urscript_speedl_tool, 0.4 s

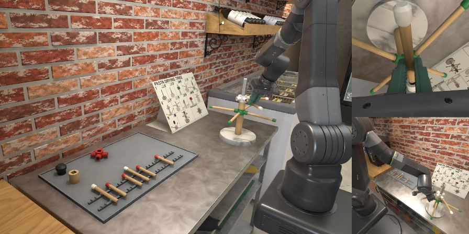R 380 346 1167, -26 89 37, -95 -18 -25, 11. Base. Camera 577, 2 35 94, 100 -5 0

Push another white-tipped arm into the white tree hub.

speedl(in_tool([-0.023, 0.002, 0.010, 0.01, 0.00, 0.02]), a=5)
rq_move(255)
set_base([0.000, 0.000, 0.000])
